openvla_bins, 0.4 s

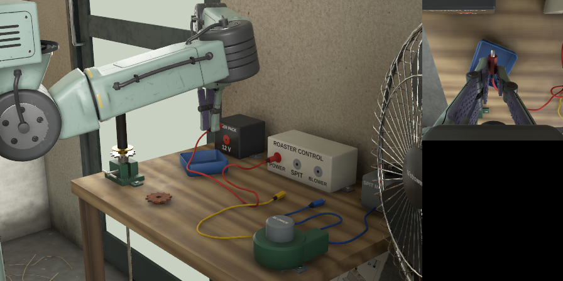R 2 -41 1468, 1 95 30, 62 23 -75, 11. Base. Camera 520, -2 -95 -30

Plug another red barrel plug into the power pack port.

125 149 170 127 127 127 1 128 128 128
